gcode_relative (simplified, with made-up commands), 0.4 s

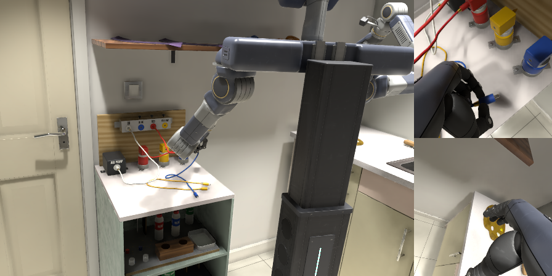R 373 -439 538, 0 0 -100, 100 0 0, 96, tips 15 -12 123, 21 106 124, 4 106 125, -13 107 122, -28 104 102. L 555 196 103, 31 -30 -90, -2 -95 31, 1, tips 17 -35 105, 19 -57 107, 7 -45 62, -10 -42 56, -22 -41 51. Base. Camera -856 519 640, 92 -24 -31, -23 -97 6

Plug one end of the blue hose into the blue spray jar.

T2 G91 G1 X41.2 Y15.1 Z-17.6 A-1.8 B0.5 C13.0 S0.0
